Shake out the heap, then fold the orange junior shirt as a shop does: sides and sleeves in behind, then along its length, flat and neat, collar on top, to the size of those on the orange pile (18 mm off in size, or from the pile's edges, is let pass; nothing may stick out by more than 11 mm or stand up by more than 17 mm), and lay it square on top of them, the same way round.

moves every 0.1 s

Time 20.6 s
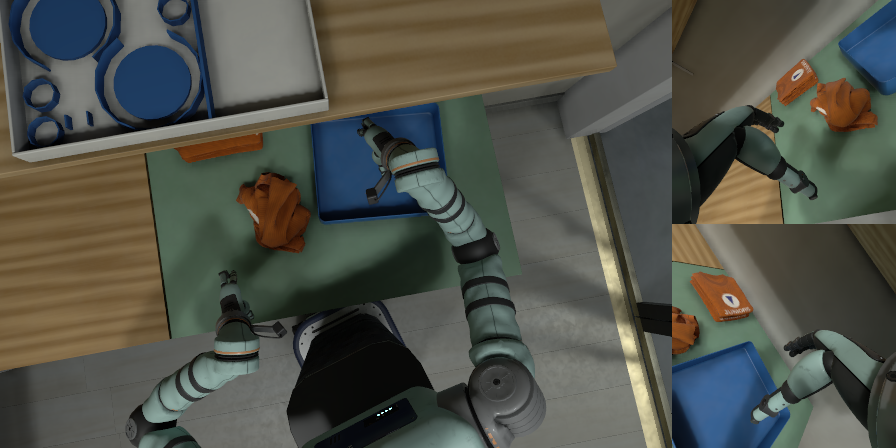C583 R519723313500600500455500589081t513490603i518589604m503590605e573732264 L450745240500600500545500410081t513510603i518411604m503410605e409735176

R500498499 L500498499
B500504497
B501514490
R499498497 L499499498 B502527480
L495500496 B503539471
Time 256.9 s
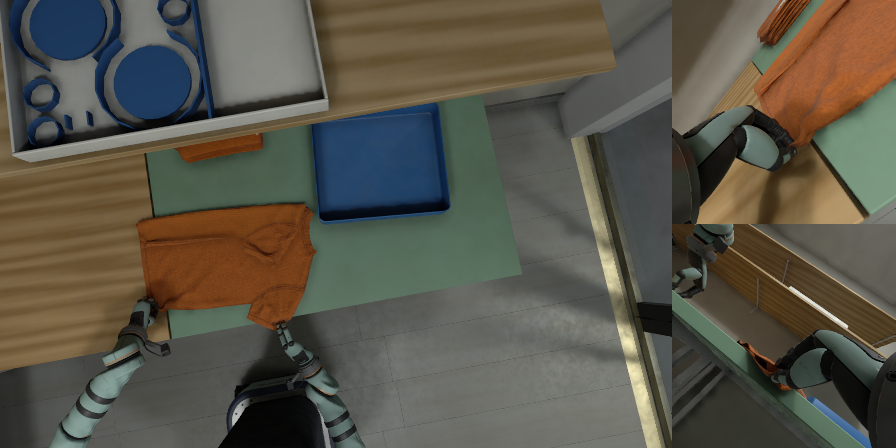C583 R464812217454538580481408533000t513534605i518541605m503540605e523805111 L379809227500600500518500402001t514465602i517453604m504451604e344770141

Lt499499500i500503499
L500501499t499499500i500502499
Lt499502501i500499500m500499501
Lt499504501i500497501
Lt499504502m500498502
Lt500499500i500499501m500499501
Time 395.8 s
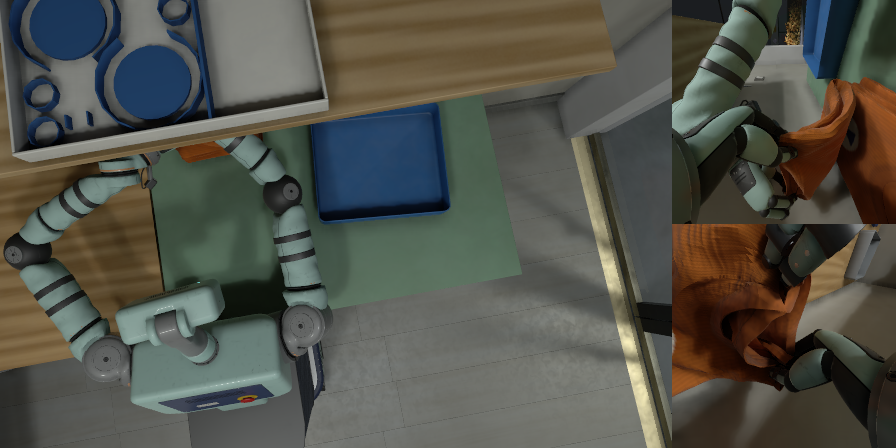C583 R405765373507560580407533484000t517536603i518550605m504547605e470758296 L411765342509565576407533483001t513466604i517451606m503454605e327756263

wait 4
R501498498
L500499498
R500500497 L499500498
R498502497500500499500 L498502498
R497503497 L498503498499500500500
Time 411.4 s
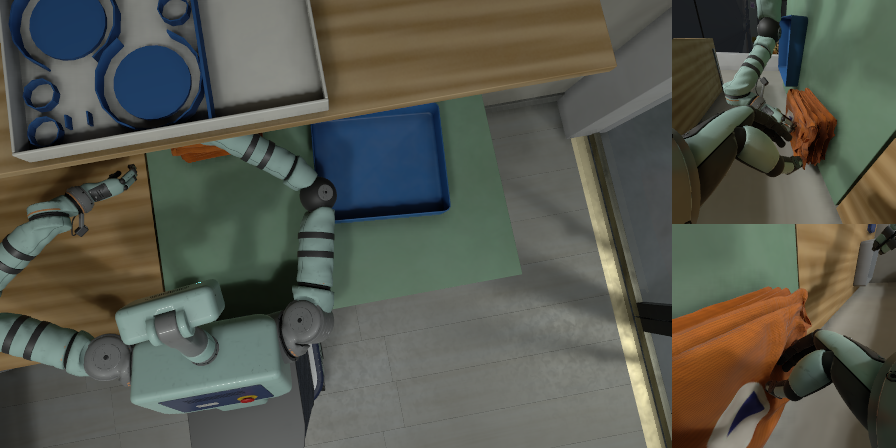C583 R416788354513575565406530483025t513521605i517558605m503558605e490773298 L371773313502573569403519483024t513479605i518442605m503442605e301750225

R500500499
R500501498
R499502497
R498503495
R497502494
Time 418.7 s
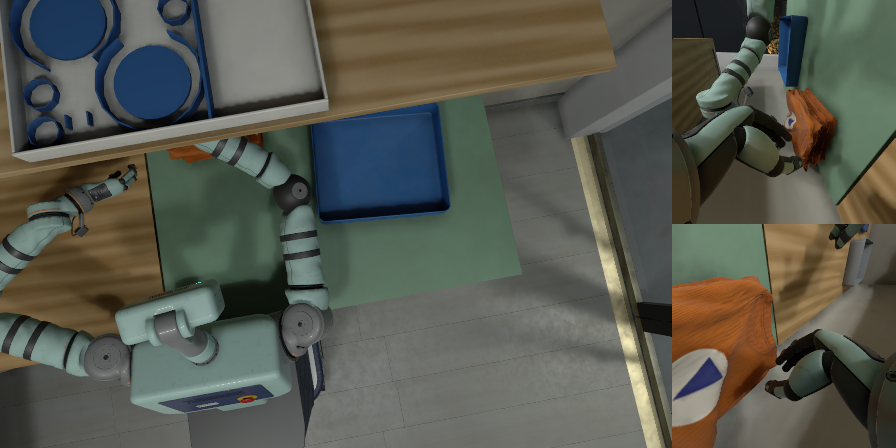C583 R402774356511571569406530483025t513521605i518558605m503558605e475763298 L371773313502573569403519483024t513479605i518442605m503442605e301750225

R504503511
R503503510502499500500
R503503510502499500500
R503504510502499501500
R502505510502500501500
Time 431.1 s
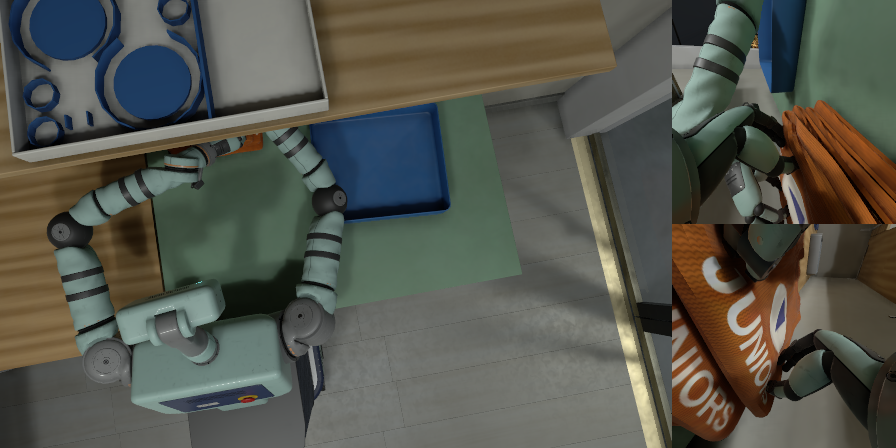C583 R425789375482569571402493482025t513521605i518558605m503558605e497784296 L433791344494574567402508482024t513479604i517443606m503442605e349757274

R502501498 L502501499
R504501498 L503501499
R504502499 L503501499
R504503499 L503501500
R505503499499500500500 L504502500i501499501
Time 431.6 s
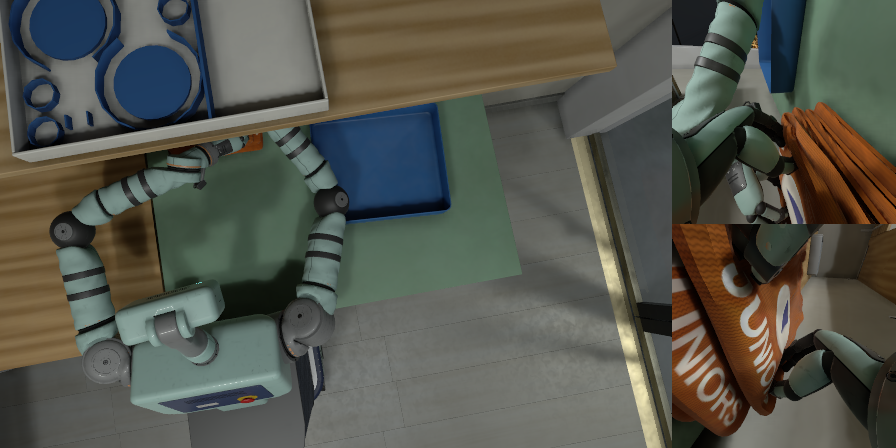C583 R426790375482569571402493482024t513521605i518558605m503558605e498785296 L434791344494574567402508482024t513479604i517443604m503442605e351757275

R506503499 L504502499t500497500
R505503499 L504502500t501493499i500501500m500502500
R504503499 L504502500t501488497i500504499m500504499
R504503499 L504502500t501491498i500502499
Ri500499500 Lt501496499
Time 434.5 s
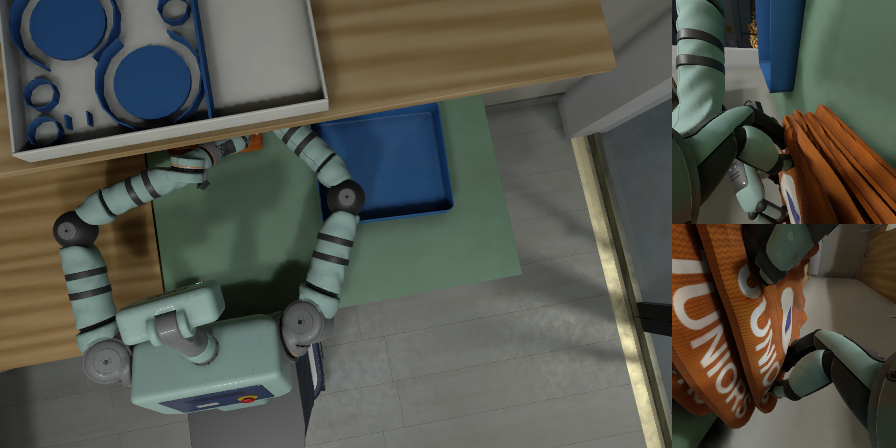C583 R429791375482569570402493482024t513521604i518557605m503558605e507765295 L436792344494574567402508482014t512474604i517448604m503446605e352758275

hold
hold
Rt501497500i500498500
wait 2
R500501499
R498501499499500499500i500498500 L499501499499501500500
R496500499 L497501499
R495500499i500499500 L495500499
R493499498t501500501i501501501 L493500498
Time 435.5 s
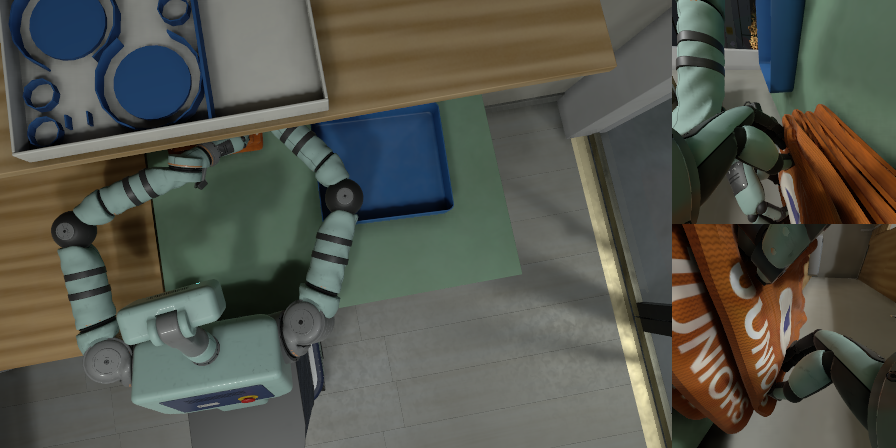C583 R427791375483570570402493482026t513518605i518554605m503558605e506765295 L435792344495574567402508483015t512473604i517445605m503446605e351758275

R492499498 L492500497
R493498498t502502501i501503501 L493498497
R495496498t502503500i500504501 L495497497
R496494499i500505501 L497494498
R498492499t501503499i500504500 L498491498
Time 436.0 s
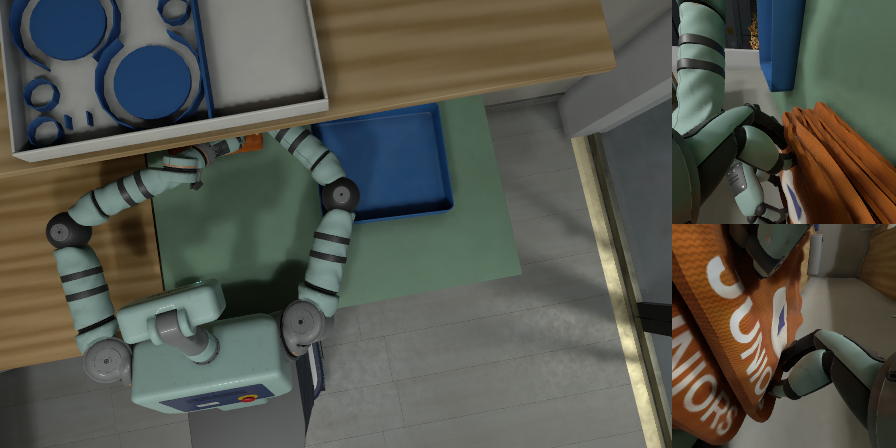C583 R425790375483570570402493482025t514520605i518558606m503558605e504764296 L432790343495574567402508483016t512473604i518444605m503446605e349757274

R499490498t500502499 L499490498
R500490498t499501499i500500499 L500491497
R501491498500500501500 L500492497500500501500t500505500i500499500m500497500
R501492498499500502500 L501492498499500503500i500498500
R502492499499500503500i500499500 L503493500499500504500m500497500
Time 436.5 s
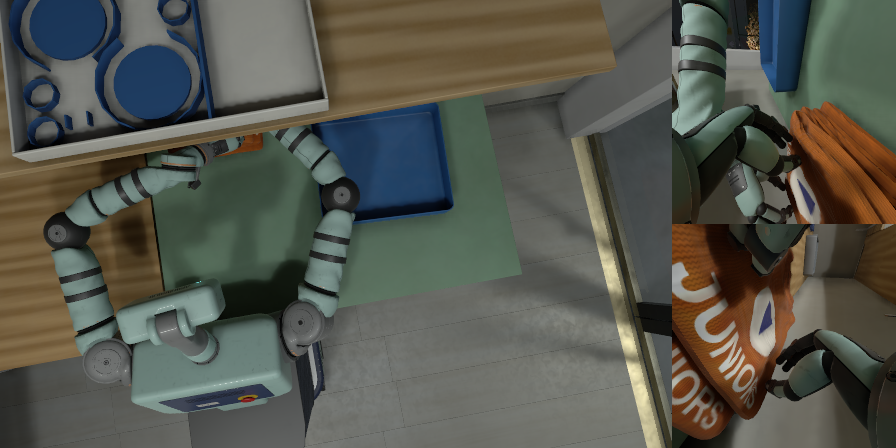C583 R425785375481570569402491482024t513521604i518558605m503558605e504762296 L433786343492575566402505483021t512477604i518444605m503443605e350754274

R503492500500500503500 L505494500499500505500
R505494500500500503500 L506494500499500505500i500499500
R506494499499500504500 L506493500500500505500
R506494499499500503500 L506494501500500505500
R505494499500500502500 L506495501499500504500
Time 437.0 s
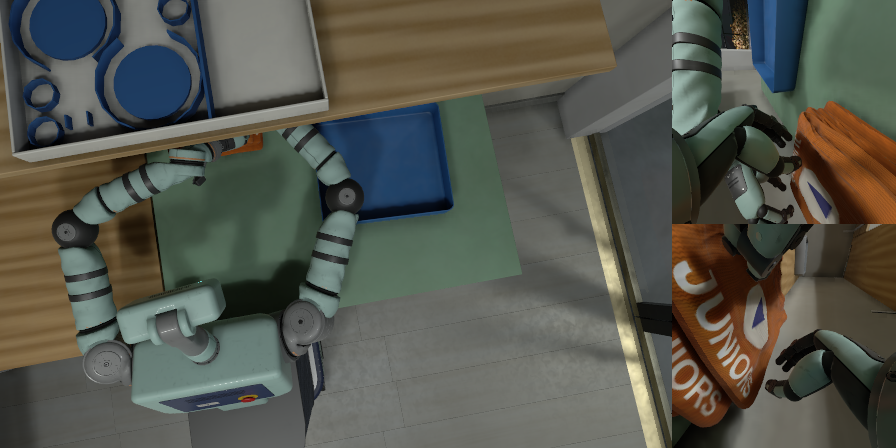C583 R428782375477569568403485482024t513521604i518557605m503558605e506763295 L436783344485575565402495483023t512478604i518442605m503442605e356750274

R503496499500500502500 L504497500499500503500
R502497499 L502497499500500502500
L501498499
hold
hold
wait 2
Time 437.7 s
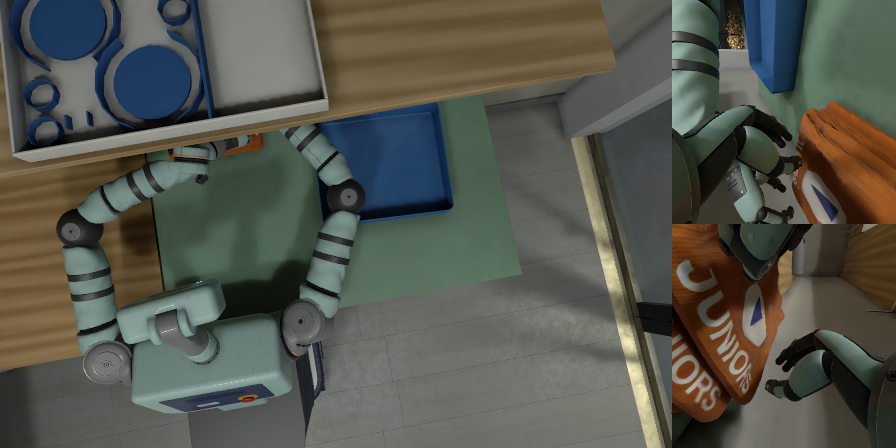C583 R429782375476569568403484482024t513521604i518557605m503558605e507764295 L437783344483574565402493483023t512478604i518442605m503442605e359749275

R499499498 L498499498
R498499498 L497499498
hold
hold
hold
R499498498e497496500
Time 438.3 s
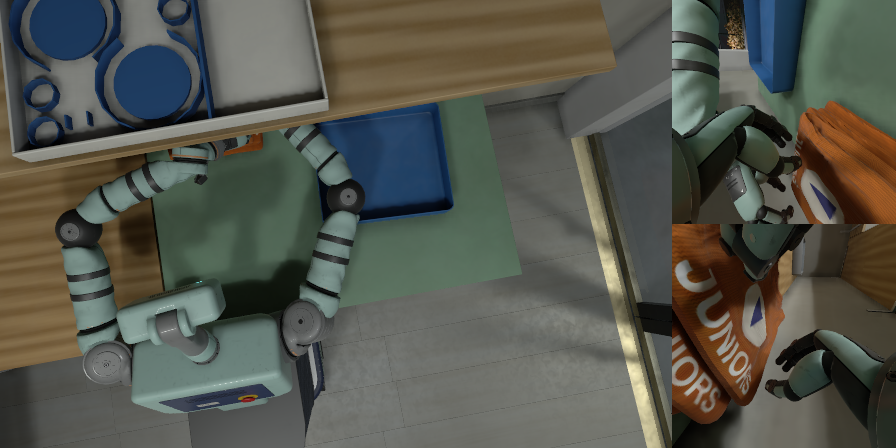C583 R429782375476569568403484482024t513521604i518557605m503558605e507764295 L436783344483574565402493483023t512478604i518442605m503442605e359749275

Re496489500
R499498498e496486499 L499498499
Re496486498
Re495486498
hold
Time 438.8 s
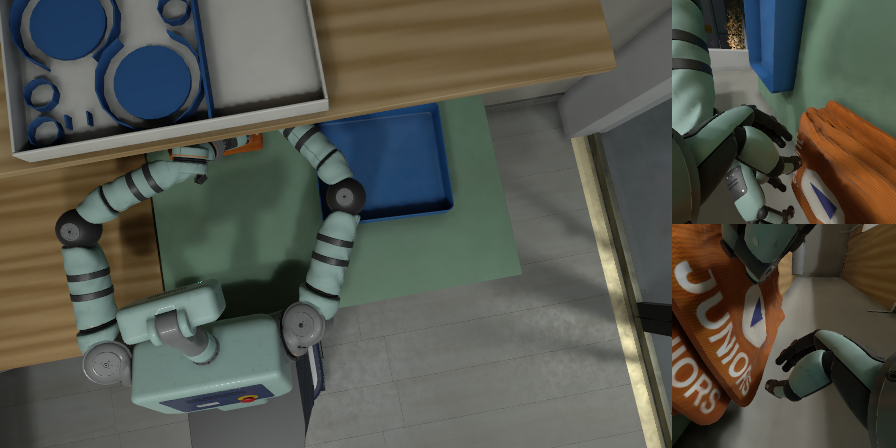C583 R428782375476569568403483483024t513521604i518557605m503558605e507755294 L436783344483574565402493483023t512478604i518442605m503442605e359749275

R500498498500500500500
hold
hold
R501498499t499499500i500501500 L501498498t500501501
R503498499500500501500t499498500m500501500 L502499498500500501500t500502501i500499500m500499500
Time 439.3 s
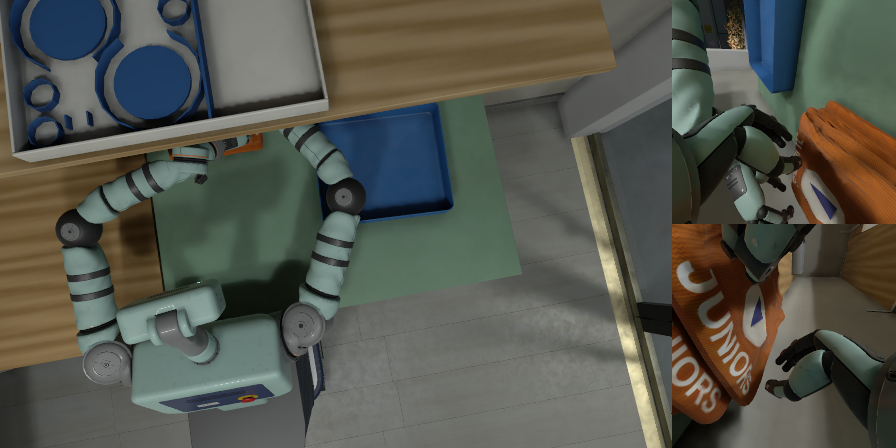C583 R429782375476569568403483483024t513521604i518558605m503558605e507754294 L437783344483574565402493483024t512479604i518442605m503442605e359749275

R505499499500500502500 L504500499
R507501500500500502500t500498500i500502500m500503500 L506500499500500501500t500502500i500498500m500498500
R508502500500500502500m500502500 L507501499500500502500i500498500m500498500
R509501500500500502500t500498500i500503500m500503500e503515502 L507502500500500502500t500502500m500498500
R508502500500500502500e503516501 L507502500500500502500i500498500m500498500
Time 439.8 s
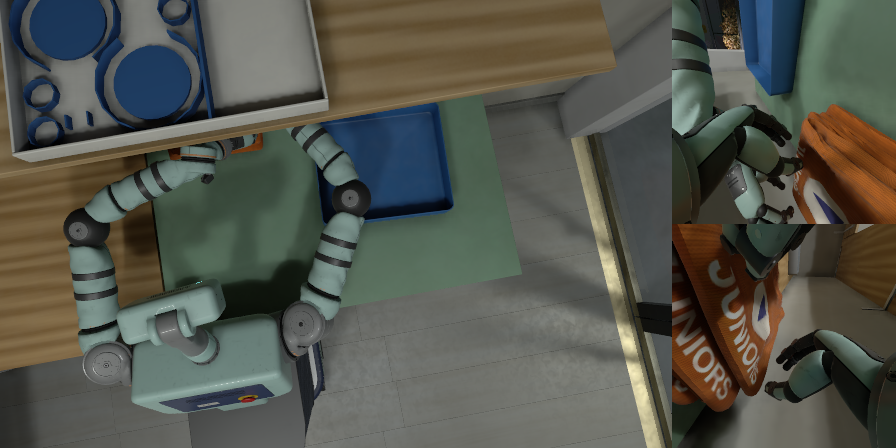C583 R433783376473568568404479483029t513519604i518560605m503560605e510758293 L440784345481574564402490483028t512481605i518440605m503440605e364749275

R507502500500500502500t500497500i500502500m500502500e502514501 L506502499500500502500t501502500i500498500m500498500
R506502499500500502500e501513501 L504502498500500502500t501502500i500498500m500498500
R504503499500500502500t500497500i499502500m500502500e500513501 L504502498500500502500
R502503499500500503500 L503502499500500502500t500502500i500498500m500498500
R501504499 L501504499500499502500
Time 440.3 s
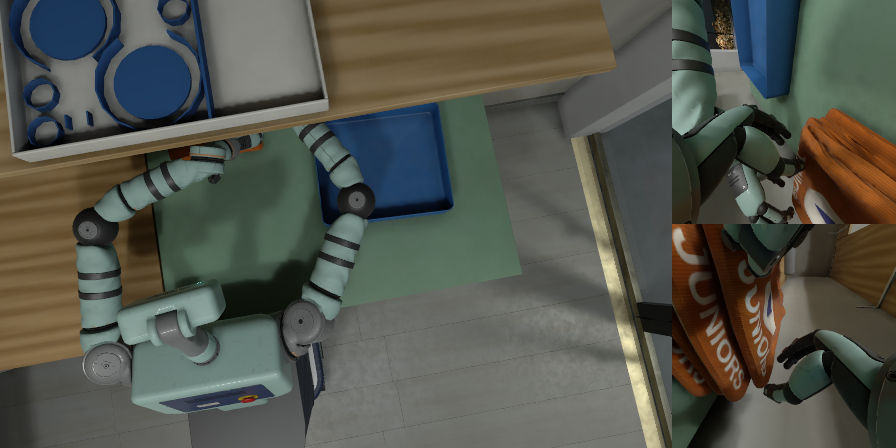C583 R436786377470567568405475483035t512516604i518563605m503563605e513764293 L443786345478574564403486483033t513483605i518438605m503438605e368749276

R500504499i500501500 L500504499
R499505498 L499504498
R499505498 L499505498
R500506498 L499505498
R500506498 L499505498
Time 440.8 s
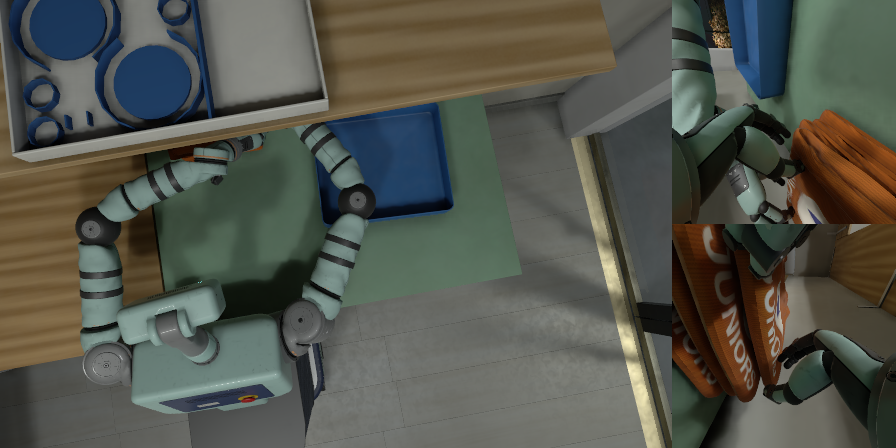C583 R436790377470567568405474483036t512515604i517564605m503564605e513767293 L443790345477573564403485482035t513484605i518437605m503436605e368751276

R499505498 L499505499
R499503499 L499504499
R499502499
L499500498
hold
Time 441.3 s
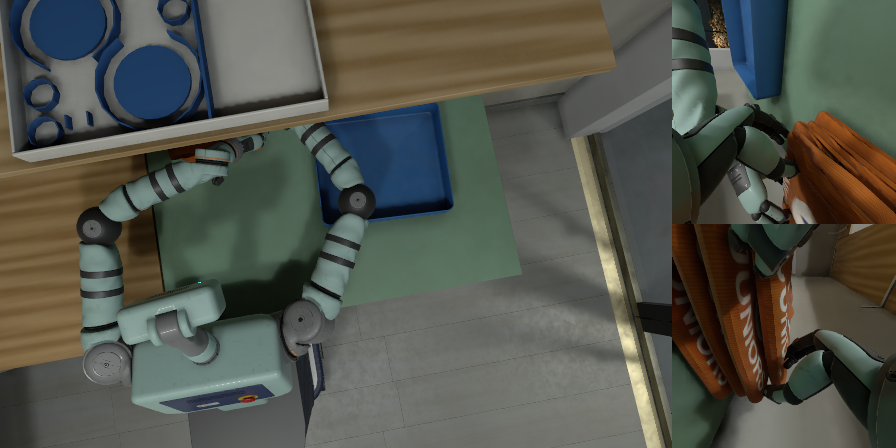C583 R436792377470567568405474483036t512515604i518564605m503564605e513768293 L443792345477573564403485482035t513485605i518437605m503436605e368752276

L499499499t500501500
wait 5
Lt500500499
Ri501499500
hold
Rt500502500i500498500m500498499
R499499497t501506500i500497500 L498499498t501494500i500504500m500503500
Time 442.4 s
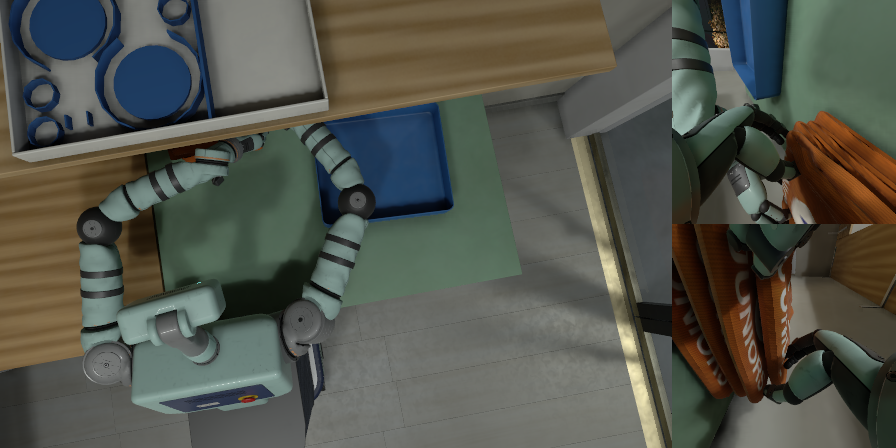C583 R436792377470567568405474483035t512516604i518563605m503563605e513768293 L443792345477573564403485482036t512485604i518437605m503436605e368752276

R498499497500501501500t500502500m500497500 L497500498499501500500t501485498i500509499m500505499
R497499498t501505499i500496499m500498500 L497500498t502475494i499517496m500509498
R497499498500500500500t501515497i500490498m500495499 L496500499500500501500t502475492i500519495m500510497
R497499498t500502500i500497500m500497500 L497499498t503479492i500515495m501510497
R498498498t500506499i500496499 L498499498t502492498i500507498m500505499
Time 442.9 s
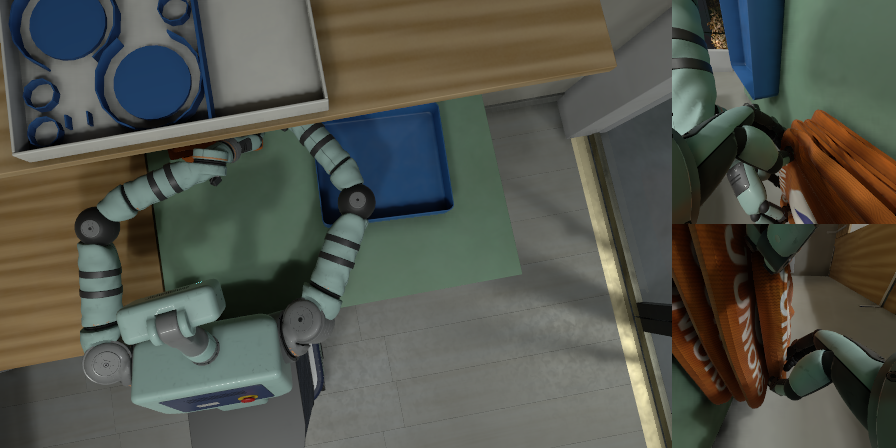C583 R435792376469567568405473483020t513525603i518557605m503558605e513768293 L442792345477573564403484483002t513463600i518449603m504448602e367752276

R498498498t502517494i499487496m500493498 L497499498t502496500i499506499
R497499498t504530486i499479492m501488496 L496499498t502493498i499509498m500503500
R496499498t504528487i499480493m501488496 Lt502492497i499511497m500504500
R497499498i500483493m500491497 L497499499t503490496i500513496m500505499e500500500
R497498498t504521489i501483493 L496499499m500505499
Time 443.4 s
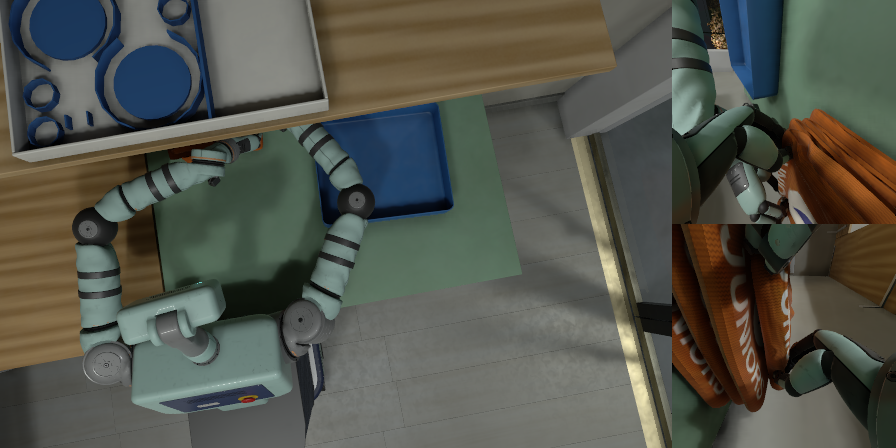C583 R434792376469567568405473483002t513536601i516550603m504551603e513768293 L441792344477573564403484483001t512464601i518450604m503451603e366752276

R497498498t504522488i501482493m500491497 Lt503486494i500515494m500506498
R496498498t503523487i498481492m501490497 L496498498t504478488i498520490m501509496
R497499498 Lt504477487i498521490m501509496
Rt503523487i495481492m500492498 L498499499t504477487i497522490m501510496
R498500499t504524486i495481491m500492497 Lt504477487
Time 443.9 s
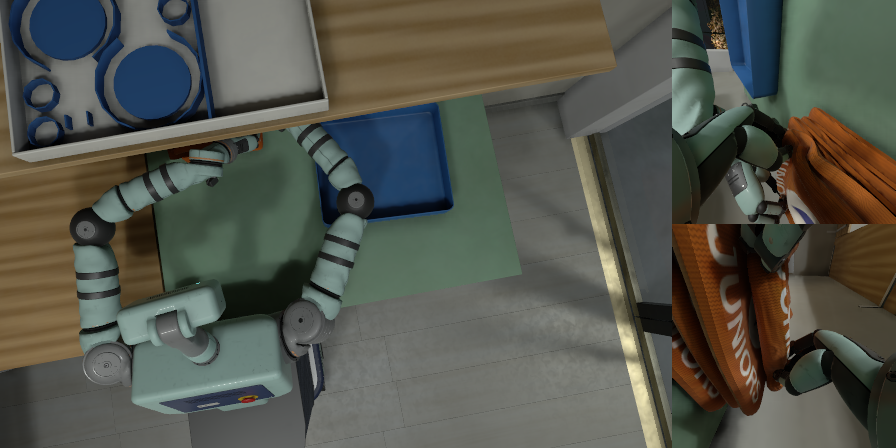C583 R433791376469567568405473483000t513537601i519548604m503546603e512768293 L440792344477573564403484483000t512463601i517450605m504452604e365751276

Ri496480491 Lt505476486i498523489
Rt505525485i498479490m501491496 Lt505475485i499523488m500511495
Li499524488
Rt505526485i498479489
Ri499478489
Rm500491495 Lt505474485
Rt505527484i498478489m500490495
Lm501511495
Rt506527484 Li498525487
Ri498477488 Lt505474484m500512494
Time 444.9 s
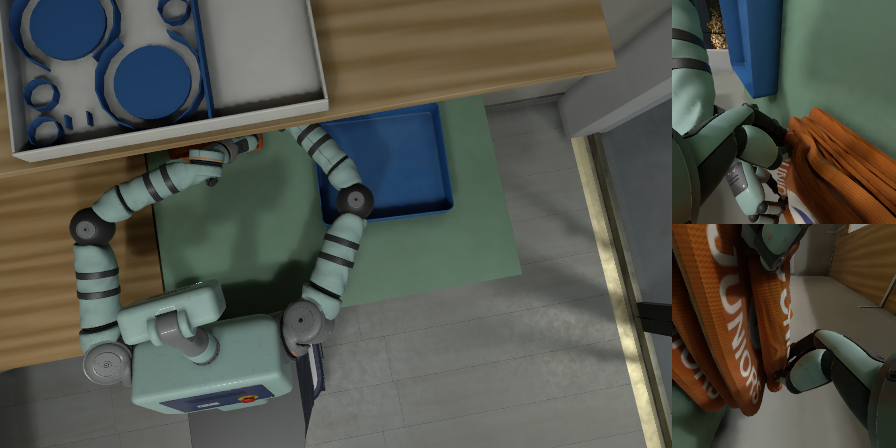C583 R433791376469567568405473483000t512538602i518548605m503544603e512768293 L440792344477573564403484483000t512462601i518451605m505453605e365751276

hold
Rt505527483
Lt505473484
hold
R499499499500500499500t504522488i498481491m501495497
R500498499t502508497i499490497m501500500 Lt505474485i498525488
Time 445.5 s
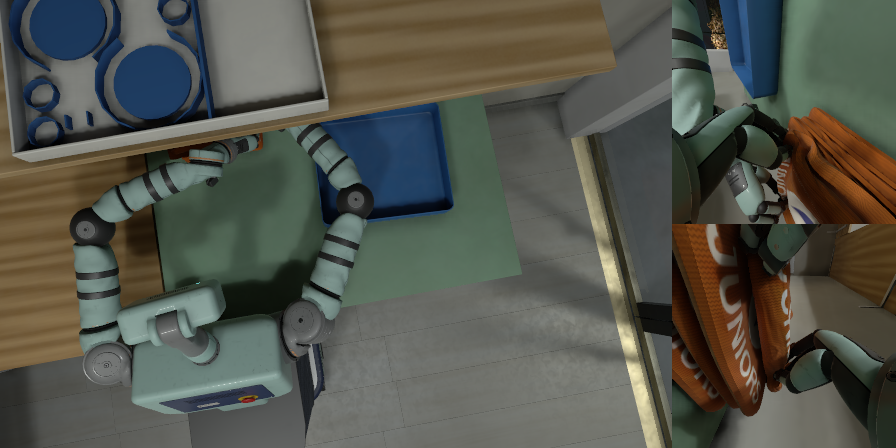C583 R433791376470567568405474483000t512538602i518548605m503543603e512768293 L440792344477573564403484483000t512462602i518450606m503453605e365751276

R500498500500499499500t501490502i499504500m501510502 Lt504477488i498523490m501510495
R501499500t501492503i499501500m501506502 Lt504480490i498521491m501509496
R502500499t501486503i499507500m501511502 Lt504482492i499519492
R502499499t501491502i500504500m500504501 Lt504480490i499521491
R502499499t501489500i500509500m500507500 Lm501510495
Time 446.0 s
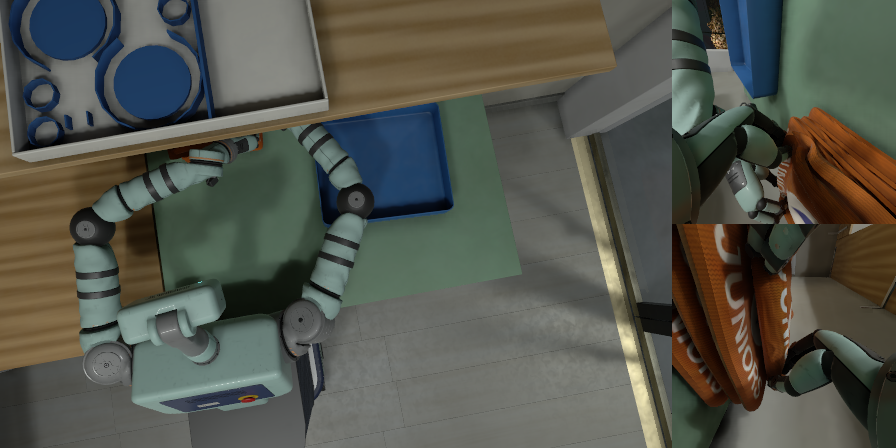C583 R434792376470567567405474483016t513525605i517553605m504553606e512768293 L440792344477574564403484483000t510463602i515451606m503453605e365751276

R501499499t500499500i500504501m499500500 Lt504486495i502516494m501507497
R501499499t500497500i500509500m500505500
R502499499t500501500i500505500m500501500 Lt504485493i501516493
R502499499t500494500i500510499m500507500 Lt503482491i498519492m501510495
R502499499t500499500i500504500m500501500 Lt503478488i497521490m501511494
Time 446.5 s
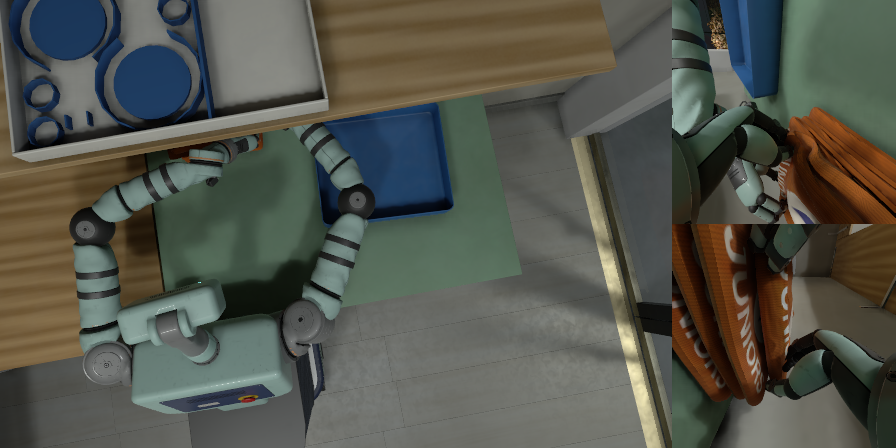C583 R436792377470567567405474483027t513521605i517562605m503558605e513768293 L440792344477573564403484483000t513463603i520451606m504453606e365751276

R501497498499500502500t500494500i500508500m500506500 Lt504475486i496523489m500512494
R501496497498500505500t500494500i500503500m500506500 Lt504472483i495524487m500513493
R500497498498500504500i500501500 L499499499t505470481i496526485m500514492
R499499498i500498500
R499500498 Lt506471483i497526486m501513493
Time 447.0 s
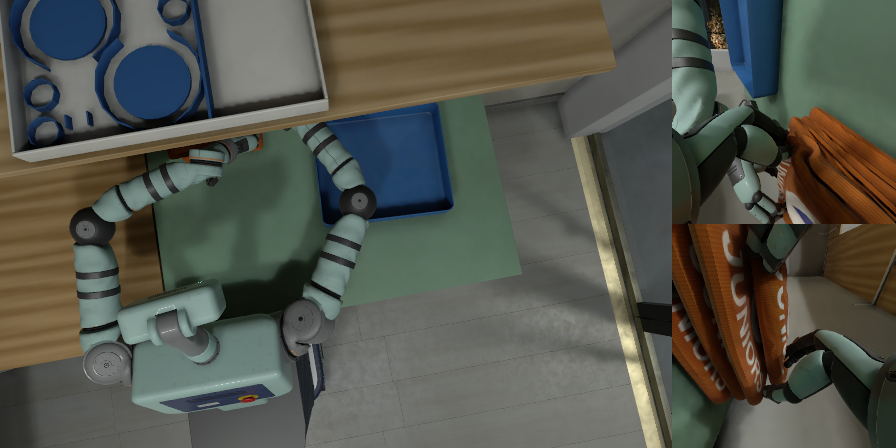C583 R436791376466567566406469483040t513514605i517567605m503565606e514770293 L440792344476573564403484483000t512463603i518451606m504454606e365751276

Lt504478488i498522490m499510495
R499499499 Lt502485493i498517493m498508496
Lt503483492i498518492
R499499498 Lt502487495i498515494m499507497
Rt500500499
Li499515494
hold
Lt504485494i500517494m500508496
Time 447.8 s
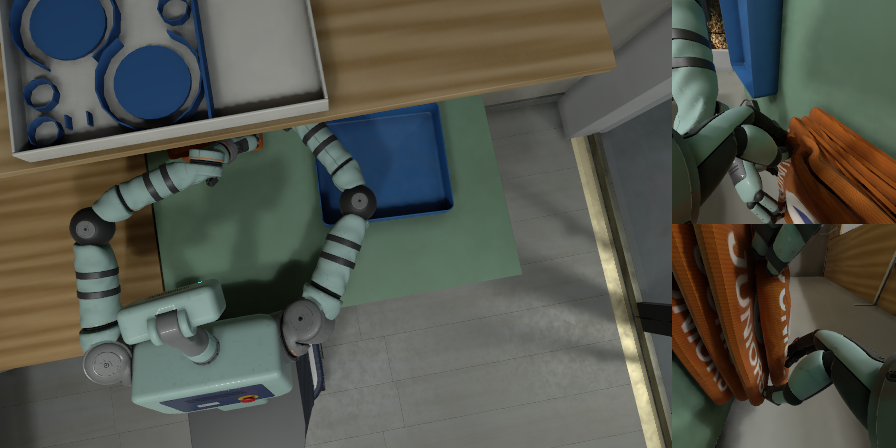C583 R436792376466567566406469483040t512513604i517566605m503566606e514770293 L440792344477573564403484483000t511463603i518452607m503454606e365751276

Lt504482492i499518492m500509495
Lt504479489i499521490m501510494
Lt505475487i498523489m501512494
Lt505473485i498525488m501512494
Rt500500501 Lt505478489i499521491m501510495
Lt503484493i498517493m503507496
Lt504480491i498519492m503508496
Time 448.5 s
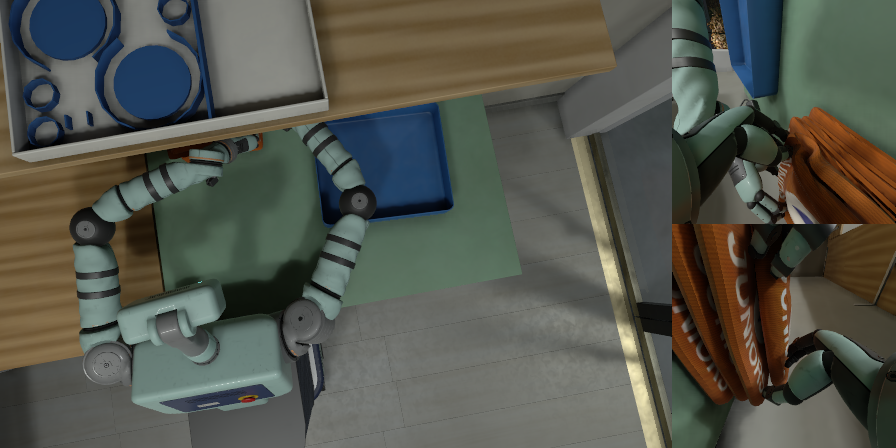C583 R436792376466567566406469483041t512513605i517566605m503566606e514770293 L440792344477573564403484483000t511463603i517452607m502455606e365751276

R497498498499500500500 Lt504477488i499522490m502510495
R494498497t501502500i500497501m500497500 Lt504484493i502517493m502507496
R494498497499499501500t501505499i500498500m500498499 Lt504485494i501516494
R496499498499499502500t502514498i500493499m500496499
R496500498499500502500t503526494i500486497m500492498 Lt503481491i499518492m500509495
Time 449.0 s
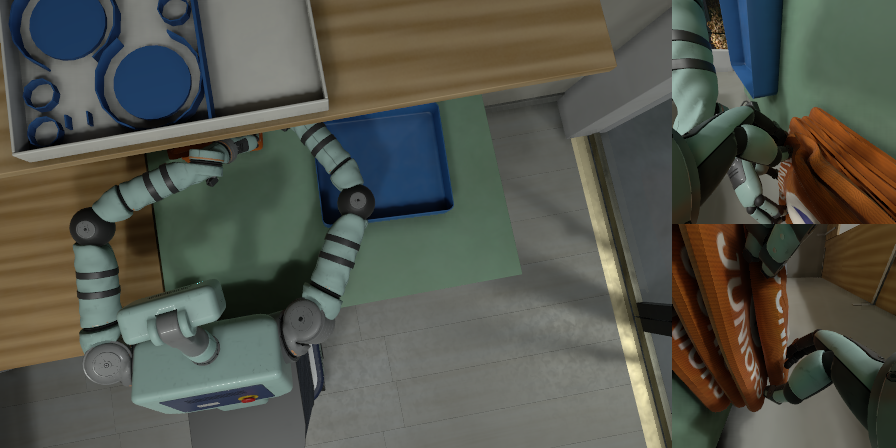C583 R435792376465568564407468483037t511515605i517564605m503564605e513771293 L440792344476573564403484483000t512464604i517452607m504455606e365751276

R496500498500500502500t503524493i500485496m500491498 Lt504478489i499521490m500510494
R497499498500500502500t503525490i500482495m500488497 Lt504475487i497523489m500511494
R497498498500500502500t502512495i500489497m500492498e495511501 Lt505472484m501512493
R497499498500500502500t502510496i500489497m500494499 Lt504479490i496516493m502509496
R497500498500500502500t502515494i499485495m500493499 Lt504486494i497512495m501506497
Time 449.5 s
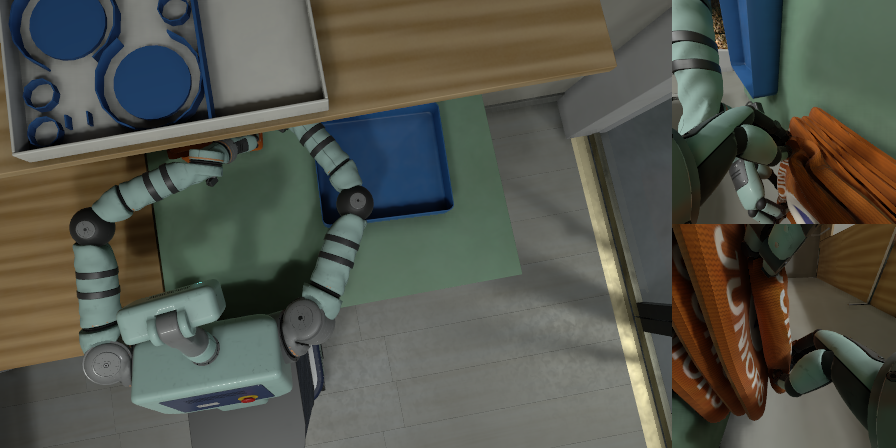C583 R433792375462567564408464483005t514536600i518553604m503553603e512774293 L440792344477573564403484483000t511463603i519455606m506456606e365751276

R496500498t503519490i499482493m501491497
R496500498t503521489i499481493m501491497 Li499513494m499508496
R496500498t503522488i499479492m501490496 Lt505485494
R496499499t503523488i499479491
R497498499t503524487m500489496
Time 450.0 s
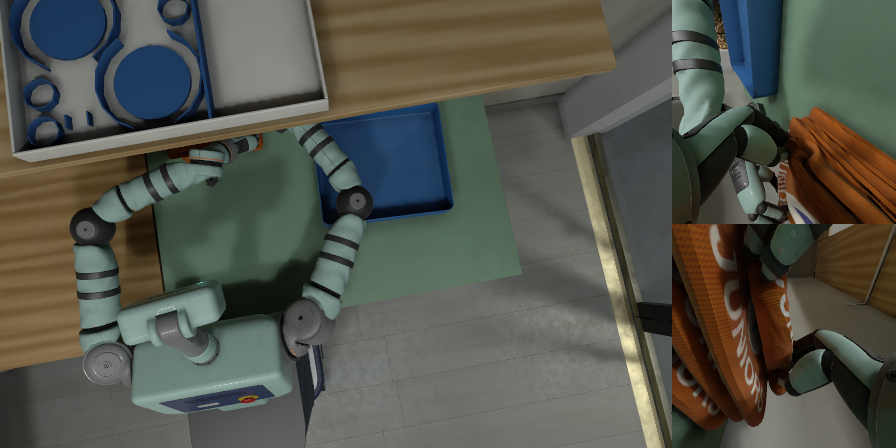C583 R432792375461566564409463483003t514536601i518552605m504551604e512774293 L440792344476573564403484483000t509463603i518455606m503454606e365751276

R497498498t503525486i498478490m500488495
hold
hold
R499499499500500500500t504526485i498477489m500488495
hold
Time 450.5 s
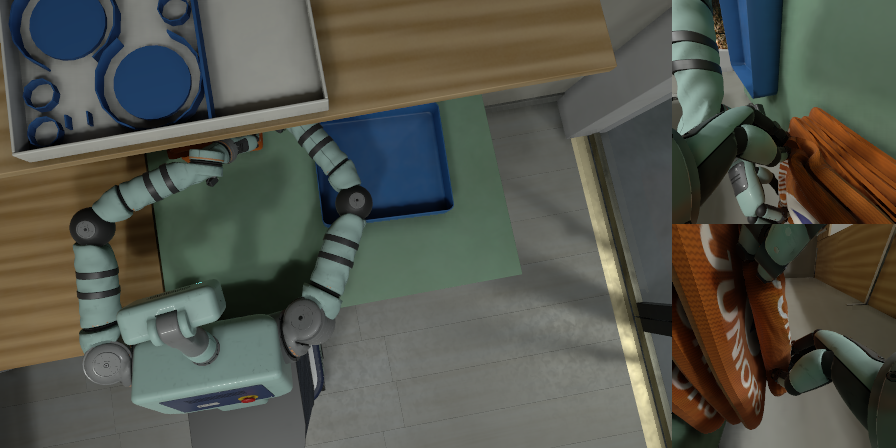C583 R431792375461567564409463483003t514536601i520551605m504550605e512774294 L440792344476573564403484483000t509463603i518455606m503454606e365751276

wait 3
Rt504527485m501488494
hold
hold
Rt504527484i499476489
hold
R499498499 L499498499
R499497499500500499500 L499497499
R499495499500500498500m499487494 L499495499
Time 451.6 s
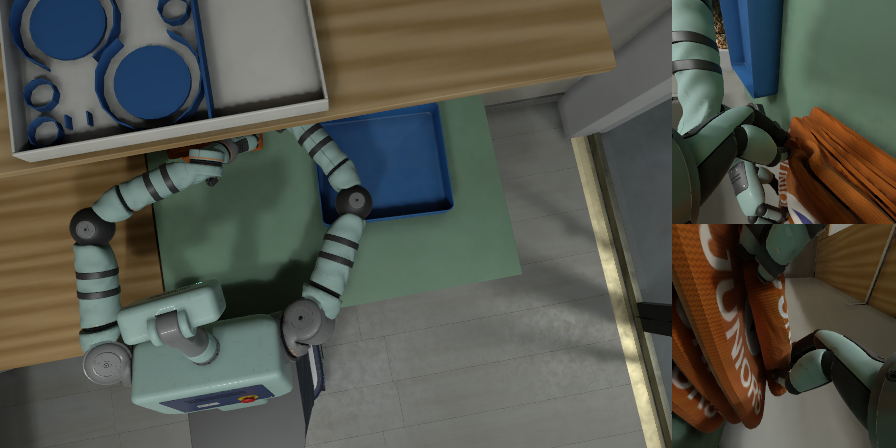C583 R431791375461567563409463483003t514536602i518552605m505550605e512774294 L440792344476574564403484483000t509463603i518455606m503454606e365751276

R500494499501500497500 L500494499500500499500
R500494498501501497500i499475488m500487494 L500494498
R501494498500501497500t504528484 L501494498
R502493499500500497500 L501494498
R502495499501500497500 L501495499
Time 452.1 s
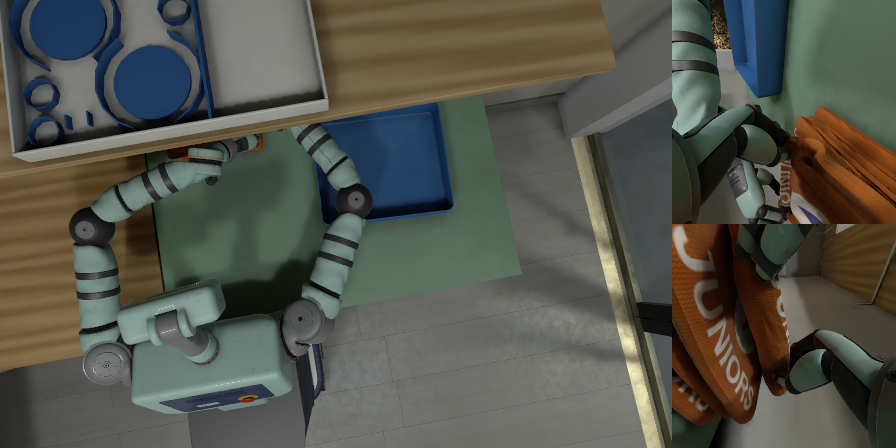C583 R432789375465569564407468484002t513536602i517552605m503549605e511770294 L440789344477574564403484483000t509463603i518455606m503454606e365750276

R501496498501500498500t504528483m501487494 L501496499
R502496498500500498500 L502497498
R503496499500500498500 L503497498
R504496499t504529483i500474488 L503496499
R504497499501500498500 L503496499
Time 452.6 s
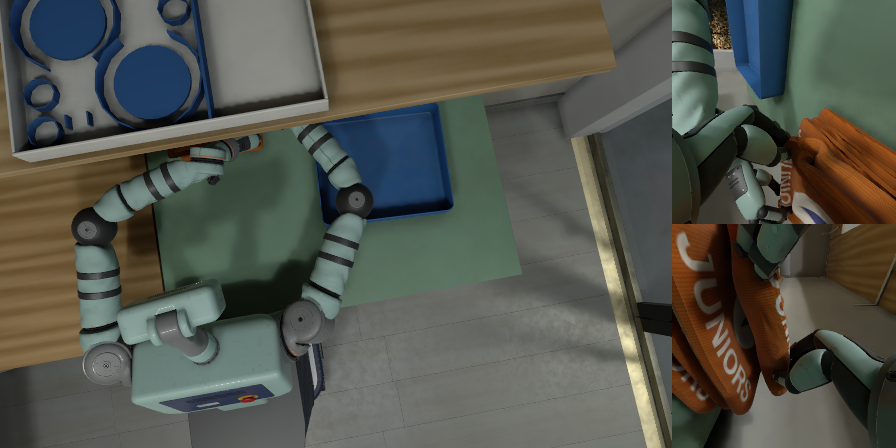C583 R434788375468569564406471483002t513536602i517552606m502549605e512768293 L442788344477574563403484483000t509463603i518455606m503454606e367749276

R504497498 L503497499
R504497498500500498500m502487493 L503497499
R505498499500500498500t504530482 L504497498
R505498499i499474487 L504498498
R504497498500500499500 L503498499
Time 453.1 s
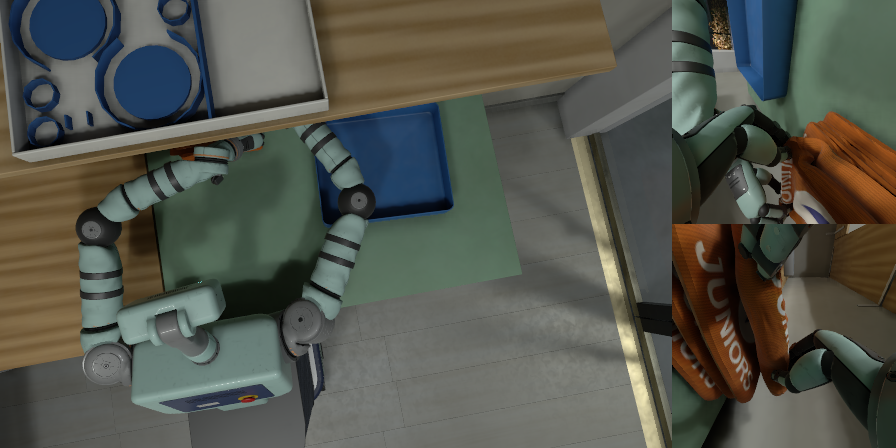C583 R437788376470570565405475483002t514536603i517552606m504549605e513767293 L444788344477574563403484483000t509463603i518455606m503454606e370749276

R503498498i499474487 L502498499
R501498498501500499500t503530482 L501498499
R500498498
R500498499
hold
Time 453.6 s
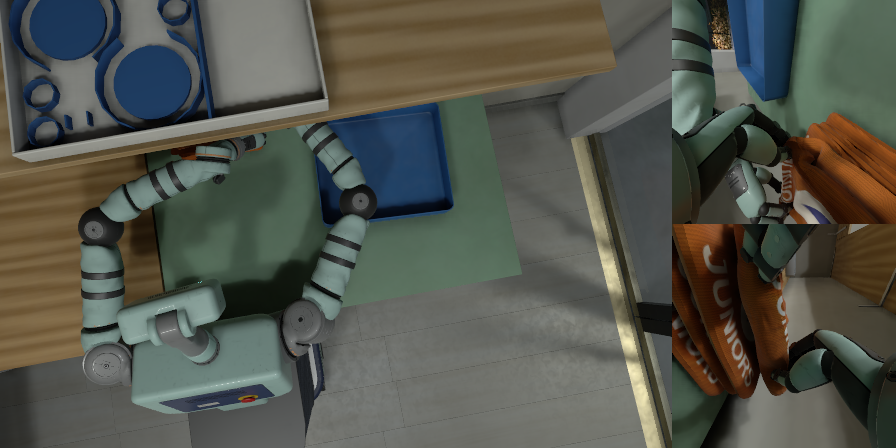C583 R438787376471570565404476483002t515536603i518551606m505549605e514767293 L445787345477574564403484483000t509463603i518455606m503454606e371749276

hold
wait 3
R499499498 L499500498
R500500498500500499500 L500501498501499500500
R500502498 L500502499
R500502498500500498500 L500503498
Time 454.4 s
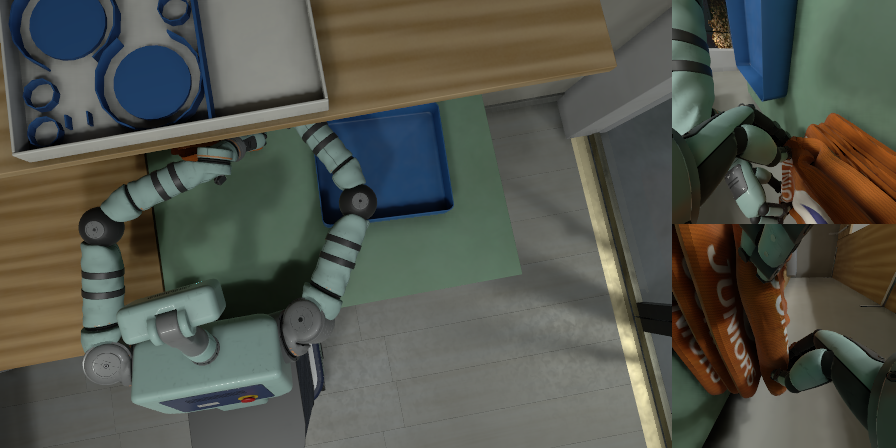C583 R438788375471570565404477483002t515536603i518552606m505549605e514767293 L445789345476573564403484482000t509463603i518455606m503454606e371750276

R500503498 L500504498
R500503498501500499500 L500503499
R500502498501500499500 L500502499
R500501499 L499501498
R500500499500500499500 L499500498
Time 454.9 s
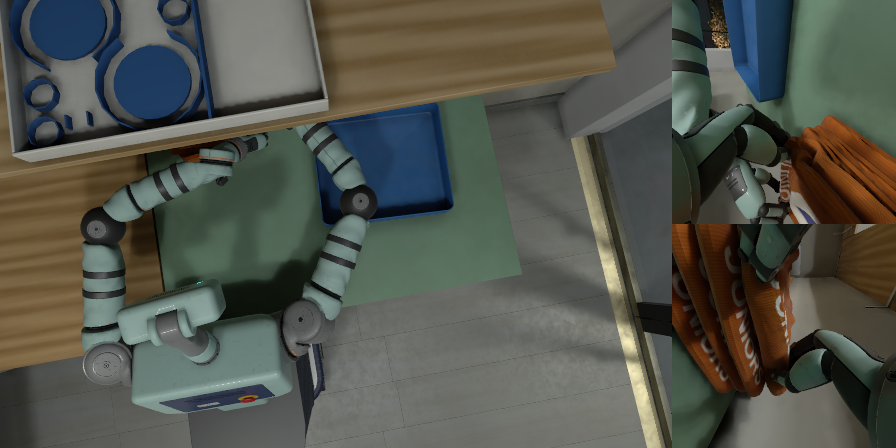C583 R439790375473570566404479483002t515536603i518551606m505549605e514768293 L446791345476573564403484482000t509463603i518455606m503454606e371751276

hold
L499499499
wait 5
R500499499 L500498499
R501499499t502524487i499478490m499489495 Lt505489496i499509496m500506497
R502499499t500508497i499490496m499497498 L501499499t504499499i500502498m500500498
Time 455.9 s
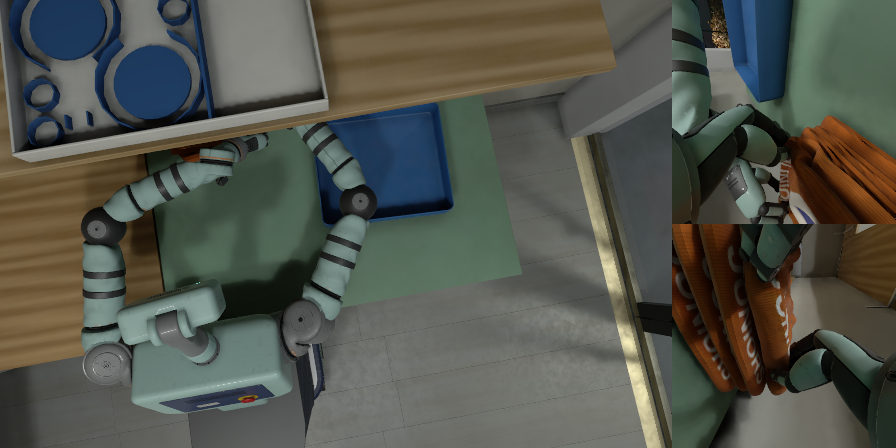C583 R439791376473571566404479483002t515536603i518552606m505549605e514768293 L446791345476573564403484482000t509463603i518455606m503454606e371751276

R502499499t498495501i500497499m499501499 L501499499t504503501i500499500m500500499
R502499499t499487502i501504500m500507500 L501498499t504511501i500493500m501494499
R502498499t499492501i501500499m500503500 L502498499t503507501i500496500m500497500
R502497499t499488500i501506499m500507500 L502498499t502511501i500492500m500493500
Rt500497500i501502500m500501500 L501498499t500503500i500498500m500498500
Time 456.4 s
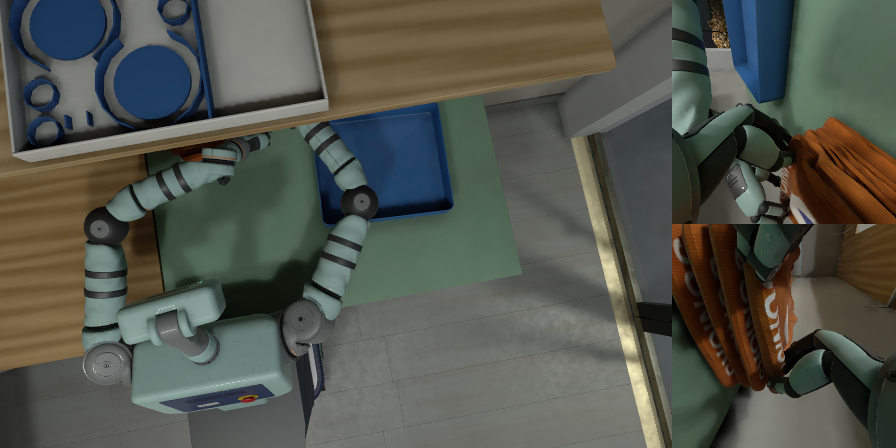C583 R441791376473571566404479483017t513525605i518554605m503554605e515768292 L447791345476573564403484482011t513472605i518449605m503449605e373751276

R501498499t500494500i501508500m500506500e497499501 L501498499t500506500i500494500m500494500
R502498499t500498500i500504500m500503500 L501498499t500501500i500499500m500498500
R502498498t500494500i500507500m500507500 L501498498t500505500i500494500m500494500
R502499498t500498500i499501500m500502500 L501499498t500502500i500498500m500498500
R502498499t500494500i500505500m500506500 L502499499t500505500i500495500m500495500
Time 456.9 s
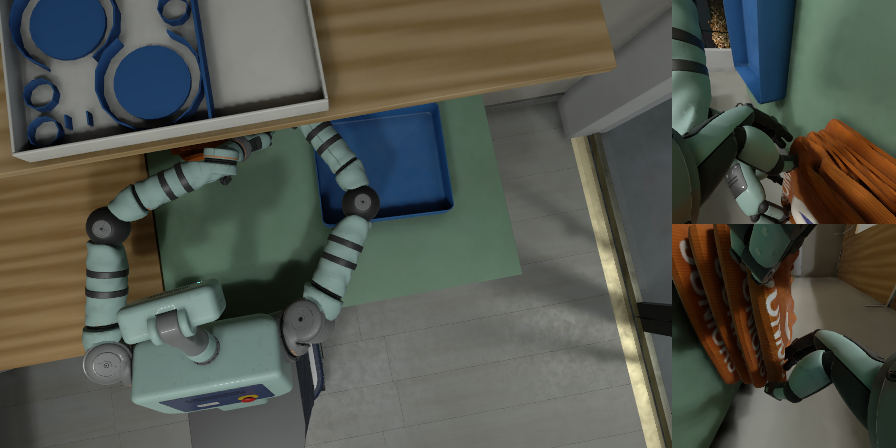C583 R442791376473570566404479483031t512518604i518562605m503561605e516768292 L448791345476573564403484482023t513478605i518443605m503443605e374752276

R502498499t500498500i500501500m500502500 Lt500502500i500499500m500499500
R502498499t500493500i500506500m500507500 L501498499t500505500i500495500m500495500
R502498499t500495500 L501498499t500504500
Rm500504500
hold
